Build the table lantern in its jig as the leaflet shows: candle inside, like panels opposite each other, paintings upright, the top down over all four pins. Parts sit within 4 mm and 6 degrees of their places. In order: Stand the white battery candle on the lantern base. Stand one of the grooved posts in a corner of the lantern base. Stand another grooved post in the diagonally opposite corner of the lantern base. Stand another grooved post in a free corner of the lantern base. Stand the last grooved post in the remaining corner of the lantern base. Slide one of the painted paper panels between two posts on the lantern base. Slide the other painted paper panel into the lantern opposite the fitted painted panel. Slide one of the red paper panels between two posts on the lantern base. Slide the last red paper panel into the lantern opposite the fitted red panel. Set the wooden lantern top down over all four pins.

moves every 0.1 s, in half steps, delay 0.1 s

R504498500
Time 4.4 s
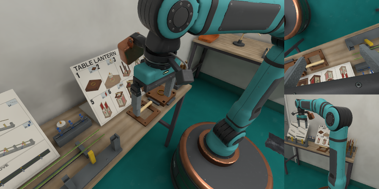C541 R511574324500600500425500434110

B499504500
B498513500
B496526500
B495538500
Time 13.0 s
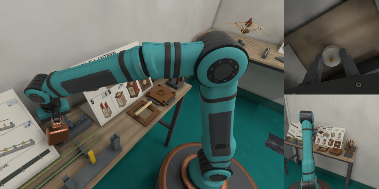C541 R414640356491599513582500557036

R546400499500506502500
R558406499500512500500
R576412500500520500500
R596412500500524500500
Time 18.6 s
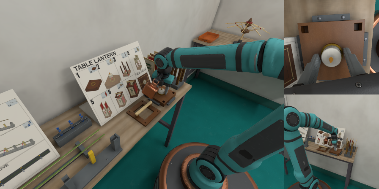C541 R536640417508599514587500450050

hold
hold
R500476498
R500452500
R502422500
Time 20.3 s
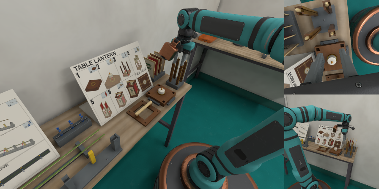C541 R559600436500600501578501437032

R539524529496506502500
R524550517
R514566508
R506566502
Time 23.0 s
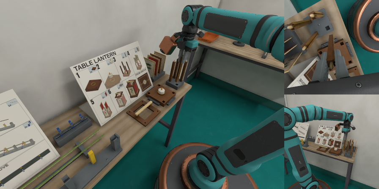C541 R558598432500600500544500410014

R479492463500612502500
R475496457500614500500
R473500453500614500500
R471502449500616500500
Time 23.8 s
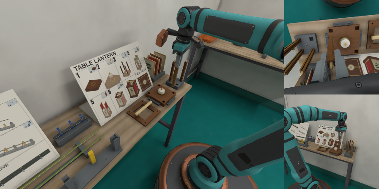C541 R549598418500600501428501431014

R469504447500614502500
R469502447500614502500
R467502447500616500500
R469502449500616500500
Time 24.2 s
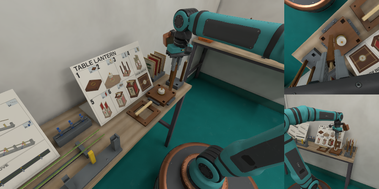C541 R545599410500600501402500479014

R471504451498614500500
R479504461498608502500
R485504470498600502500
R487508474500576500500
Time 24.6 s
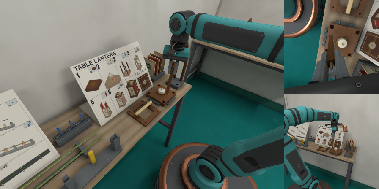C541 R541600404500600501408500539014

R485514474500550500500
R485526476500526500500
R488534480
R494528486
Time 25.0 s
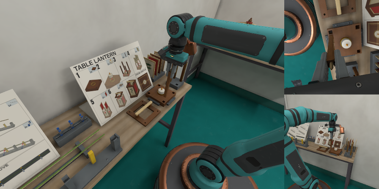C541 R538603400500600501423499563014

R498516492
hold
hold
R502498498500502500500
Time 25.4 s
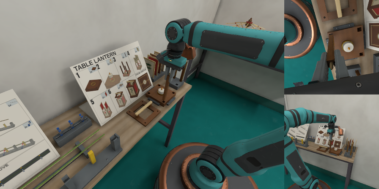C541 R537606399500600500423500564014

R502498498
hold
hold
R502508498
R502516500
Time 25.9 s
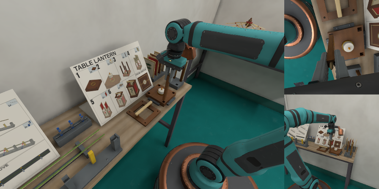C541 R538606399500600500424500565014

R502520500
R502520500
R502520498
R502524498
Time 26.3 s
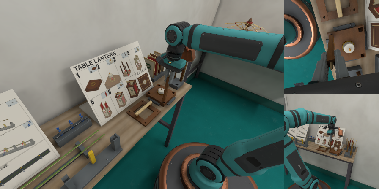C541 R538609399500600500424500565014

R500526498
R500526498
R500518498
hold
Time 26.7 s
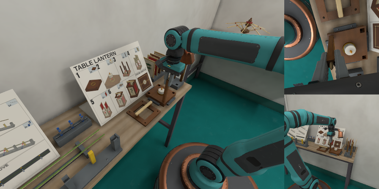C541 R538614399500600500424500565014

hold
hold
R502502498500500500512
hold
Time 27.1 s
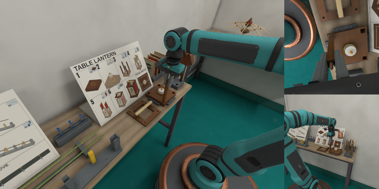C541 R538614399500600500424500565024

hold
hold
hold
hold
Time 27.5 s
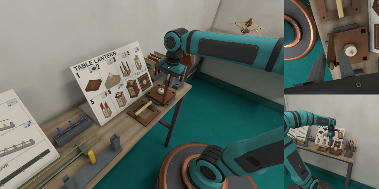C541 R538614399500600500424500565026

R502474500
R502448500
R504420506
R508408516
R517422548
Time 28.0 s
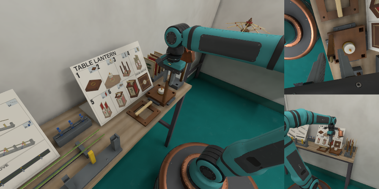C541 R538607399500600501424500565026

R528444581500500500506
R537468613
R545482633
R548490643
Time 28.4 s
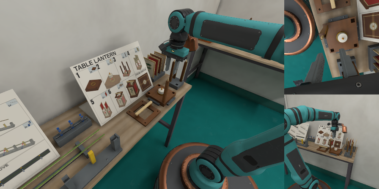C541 R542598412500600500424500565032

R550492647
R548494643
R547498633
R537516609
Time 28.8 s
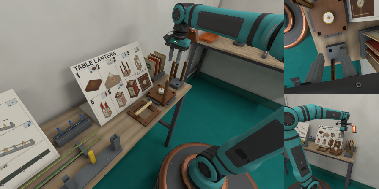C541 R549597435499600500424500565032

R530536581
R517562546
R509578522
R504580508
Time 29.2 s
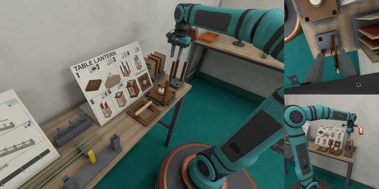C541 R553605448500600500424500565032

R502568502
R502544500
hold
hold
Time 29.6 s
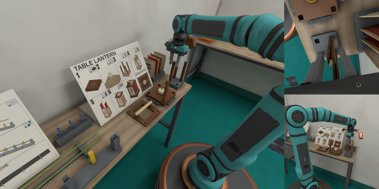C541 R553614448500600500424500565032

hold
hold
R500498498500500500468
hold
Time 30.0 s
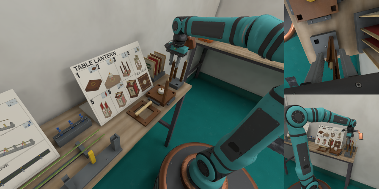C541 R553614448500600500424500565020

hold
hold
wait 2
R500478498
R500458496
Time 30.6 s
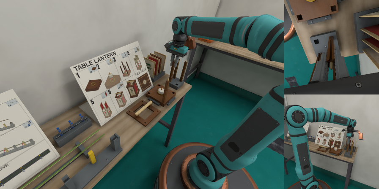C541 R553614448500600500424500565014

R492436492
R480428486
R453438469
R427456452
